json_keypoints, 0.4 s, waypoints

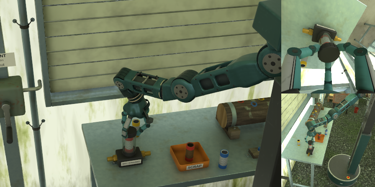R 474 338 151, 4 20 -98, 18 96 20, 48, tips 0 -31 151, 29 17 151, -28 16 152. Base. Camera -963 665 1254, 82 -21 -53, -23 -97 2
{"arm": {"points": [468.8, 314.5, 268.1, 468.1, 305.4, 143.7, 480.1, 370.8, 157.4], "thumb": [0.0, -31.3, 151.2], "index": [28.8, 16.6, 151.5], "middle": [-27.8, 16.1, 151.9]}, "base": [0.0, 0.0, 0.000]}

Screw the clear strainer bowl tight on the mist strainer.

{"arm": {"points": [450.1, 329.9, 267.5, 449.2, 329.5, 144.6, 496.6, 351.4, 155.7], "thumb": [0.0, 9.2, 127.4], "index": [-18.5, -11.0, 113.2], "middle": [20.3, -11.4, 111.7]}, "base": [-0.1, 0.0, 0.000]}
